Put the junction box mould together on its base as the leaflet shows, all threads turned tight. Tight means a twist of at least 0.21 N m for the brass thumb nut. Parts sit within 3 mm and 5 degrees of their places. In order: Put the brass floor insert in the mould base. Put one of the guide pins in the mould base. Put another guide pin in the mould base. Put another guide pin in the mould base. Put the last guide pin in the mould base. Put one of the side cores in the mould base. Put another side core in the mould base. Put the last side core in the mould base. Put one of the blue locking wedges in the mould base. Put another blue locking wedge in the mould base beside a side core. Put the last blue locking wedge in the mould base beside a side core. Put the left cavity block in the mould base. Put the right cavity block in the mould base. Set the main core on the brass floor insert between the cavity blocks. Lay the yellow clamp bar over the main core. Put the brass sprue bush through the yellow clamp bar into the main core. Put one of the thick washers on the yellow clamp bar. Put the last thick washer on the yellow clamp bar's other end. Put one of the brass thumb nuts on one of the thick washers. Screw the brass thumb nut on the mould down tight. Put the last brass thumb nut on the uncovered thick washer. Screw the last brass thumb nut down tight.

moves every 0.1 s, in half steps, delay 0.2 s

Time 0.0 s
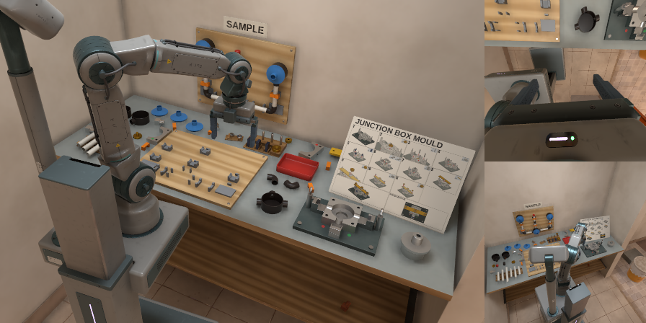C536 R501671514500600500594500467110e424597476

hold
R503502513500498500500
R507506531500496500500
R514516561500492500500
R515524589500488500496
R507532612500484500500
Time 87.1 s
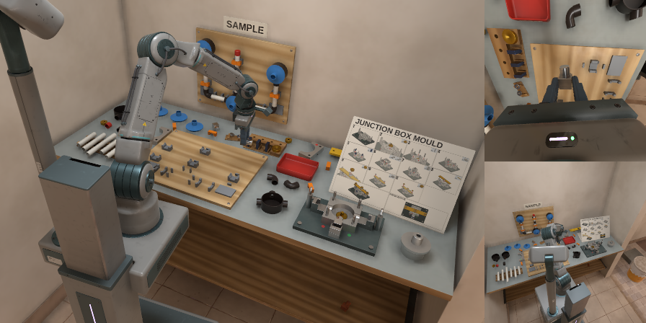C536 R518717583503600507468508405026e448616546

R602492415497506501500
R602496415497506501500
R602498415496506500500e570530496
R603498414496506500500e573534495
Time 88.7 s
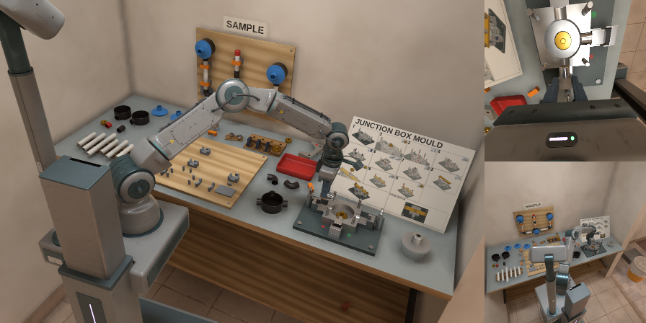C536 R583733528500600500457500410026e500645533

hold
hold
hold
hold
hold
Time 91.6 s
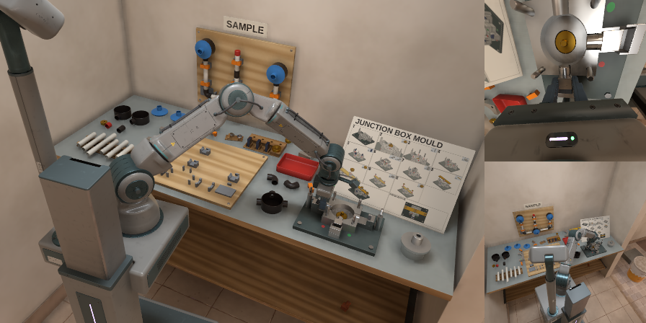C536 R583742527507598519460520411026e502643526

R500500500
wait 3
R500500500500500500510
R500500500500500500507
hold
hold
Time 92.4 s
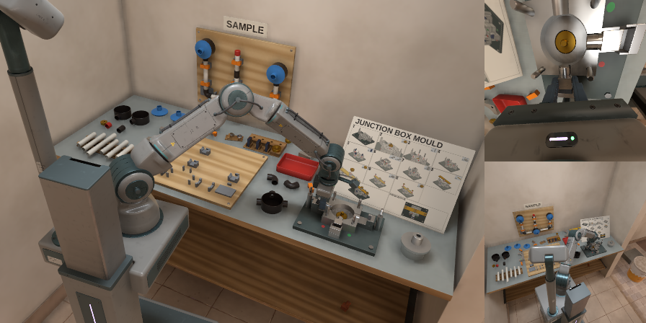C536 R583742527507598518460520411036e502643526

R500498500
R500484500
R497464501
R474444511497494501500
R446434526497488501500
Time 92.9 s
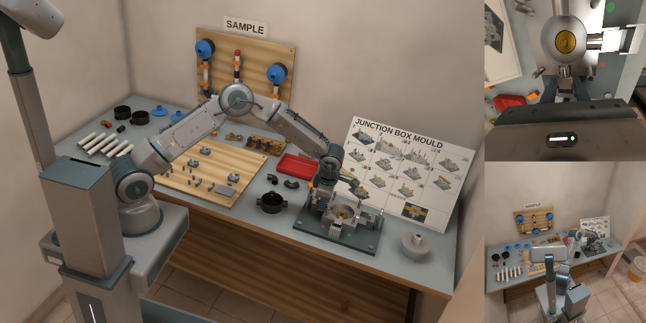C536 R583740527507598518460520411033e502641526

R414442541495482502500
R393456550495478502500
R381468556494476503500
R380470557494474503500
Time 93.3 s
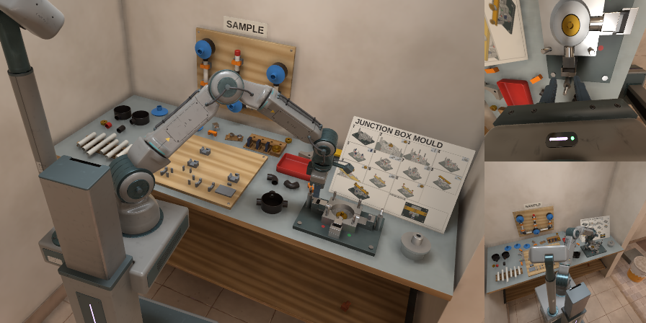C536 R574730532506598517466518408033e493632528

R382474563492474503500
R385478569493474501500
R390484578493474501500
R396490584493474501500e425476522
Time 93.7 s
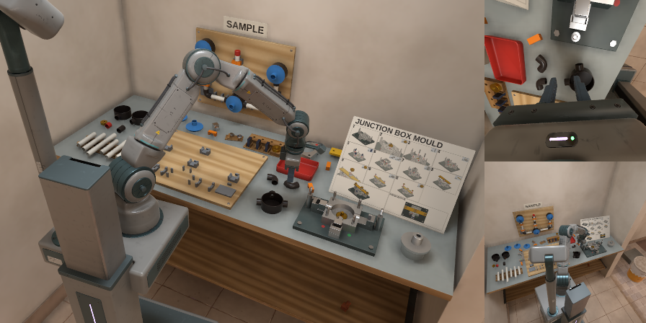C536 R547723545501599513485513402033e471617532

R401496591493474501500
R404500594493476501500
R409504597494476499500
R414508602494476499500
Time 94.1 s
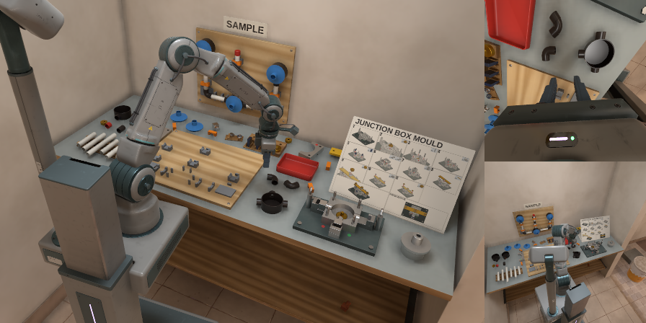C536 R527722563500600508503508400033e457613537

R416512605494478499500
R420514607496478500500
R424514600496478500500
R433512591496480500500
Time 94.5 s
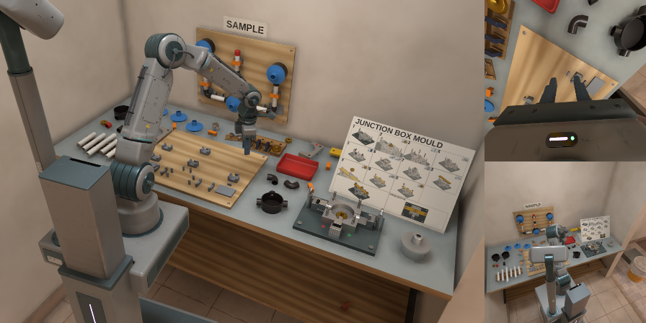C536 R510723584500600503519503402033e448615545

R447510572496484498500
R464508551498490499500
R483504525
R494500508500498500500
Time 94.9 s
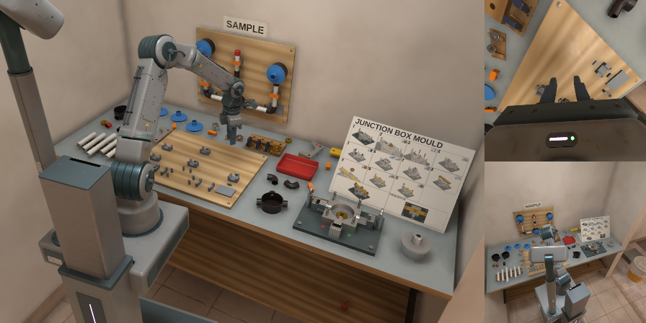C536 R498726601500600500531500405033e443619552

hold
hold
hold
B497500498
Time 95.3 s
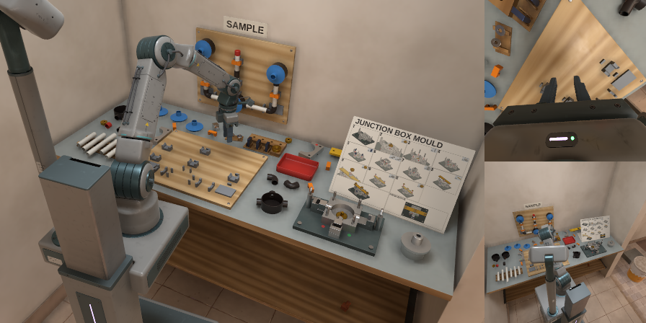C536 R496726603500600500533500405033e443620552

B486500489
B470501476
R501498494 B454502462
B444502455
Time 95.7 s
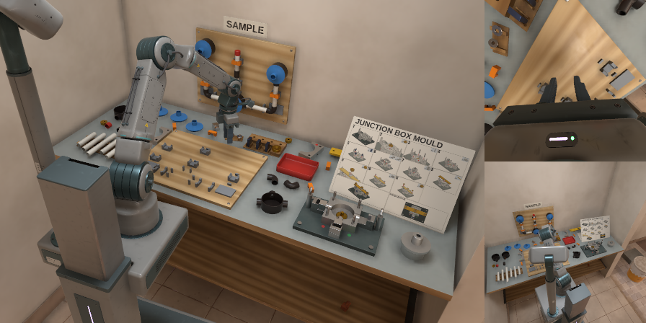C536 R497726599500600499531499405033e443620550

R501500498 B440502454
B443502456
B452502461
R502500501 B466501473
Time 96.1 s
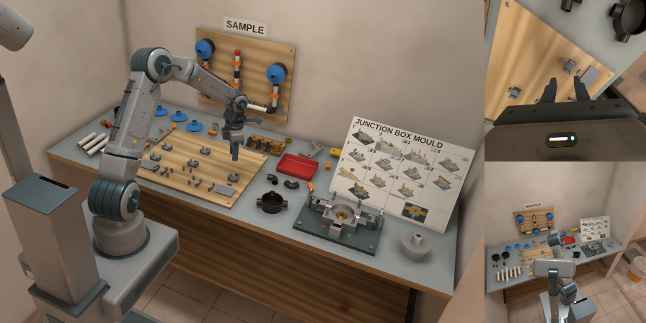C536 R503726568500600500519500402033e444620529

B483500488
R499502506 B495500496
B501500493
B501500483
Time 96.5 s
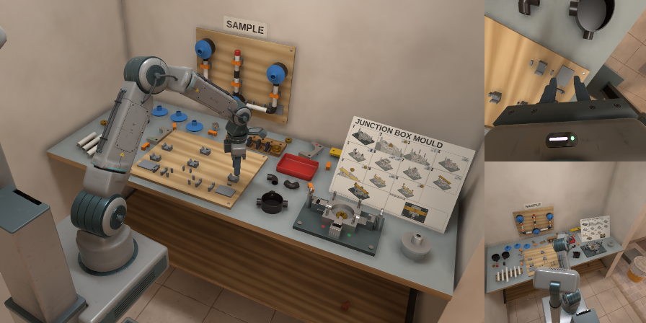C536 R505726551500600500513500401033e443620513

B501500472
R502500496 B500500462
B500500455
B499500448
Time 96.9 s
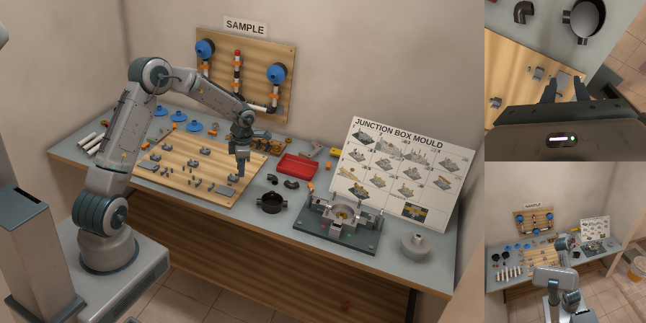C536 R512726545500600500506500400033e447620511

B500500442
B500500436
R501500498 B500500431
B500500425
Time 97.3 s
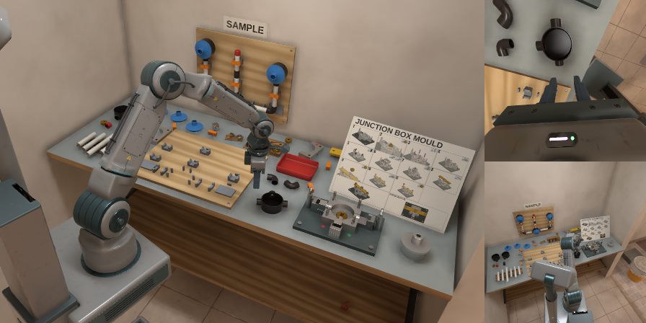C536 R527726528500600500491500400033e457620504

R501498498 B500500420
B500500415
R501500498500502500500 B500500413
B500500410
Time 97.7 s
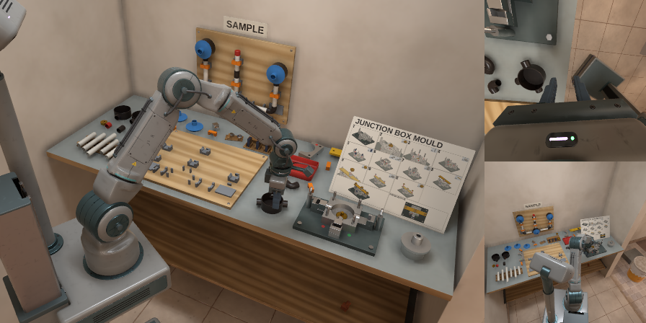C536 R542726500500600500470500405033e469620491

B500500409
B500500408
R500500500 B500500409
B500500410
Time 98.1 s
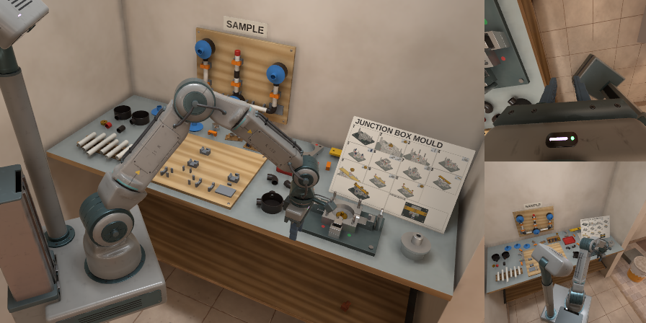C536 R551726469500600500449500414033e477620479

B500500412
B500500414
B500500418
B500500422
